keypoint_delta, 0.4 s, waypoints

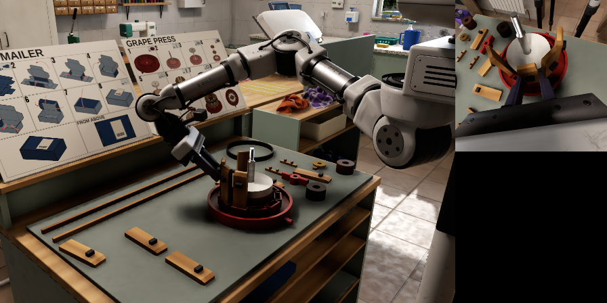R -18 424 911, 71 70 -5, -8 1 -100, 31. Base. Camera 1412, 1 37 93, 100 -2 0

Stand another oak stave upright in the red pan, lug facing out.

R500503500501499515499500485
